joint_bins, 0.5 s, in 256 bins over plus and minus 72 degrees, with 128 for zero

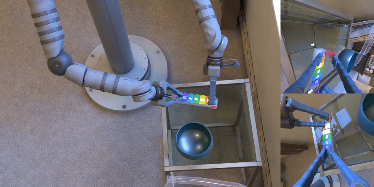R joints 42 26 -61 69 94 -57 2, 601 -61 690, 19 59 -79, 63 -69 -36, 0. L joints 41 10 -44 51 69 -48 67, 706 34 685, 46 -50 -74, 47 -57 68, 35. Camera 1210 -545 2363, -40 20 -90, 65 75 -12

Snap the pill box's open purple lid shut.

125 124 126 124 123 132 128 0 128 128 128 128 128 128 128 73
